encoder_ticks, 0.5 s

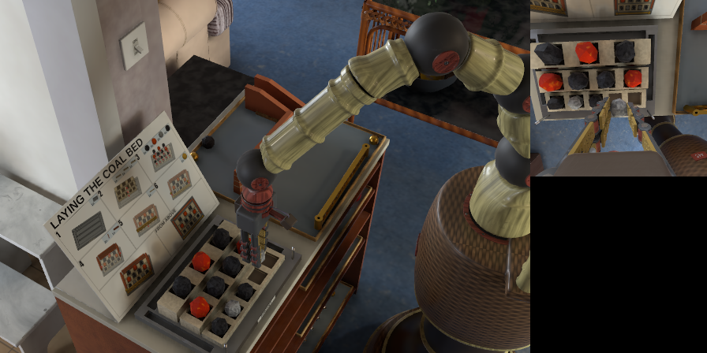R joints -26 18 31 86 -1 44 40, 562 253 119, 0 -1 -100, -24 -97 1, 32. Torso joints 219. Base. Camera 296 1135 1369, 18 -65 -73, -96 -28 1
1757,2257,2399,3032,2036,2551,2508,32,219,0,0,2048

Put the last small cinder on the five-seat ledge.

1748,2294,2423,3024,2043,2495,2511,0,219,0,0,2048
